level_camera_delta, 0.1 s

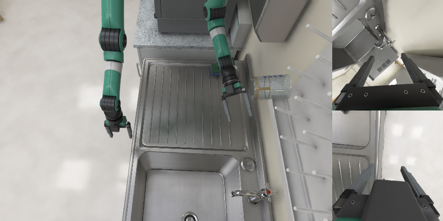R -233 1011 409, -1 99 -14, -100 0 5, 80. L 290 879 436, 19 27 -94, 79 -62 -2, 80. Base. Camera 2000, -2 88 47, 100 2 0

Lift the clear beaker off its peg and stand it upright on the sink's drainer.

R449497502497501503500 L510460497483503481500 B500500500
